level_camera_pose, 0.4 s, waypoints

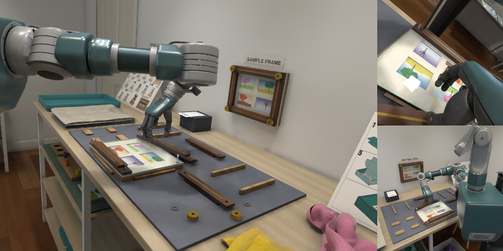R -78 306 920, 2 100 1, -79 2 -61, 47, tips 16 15 124, 24 77 125, 6 77 125, -10 40 66, -22 39 60. Base. Camera 1188, 3 27 96, 100 -10 0
R480577480502600501421502439047t500500500i500500500m500500500r500500500l500500500 B500500500

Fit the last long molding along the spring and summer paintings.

R480577480499600501421500439043t500502500i500498500l500500499
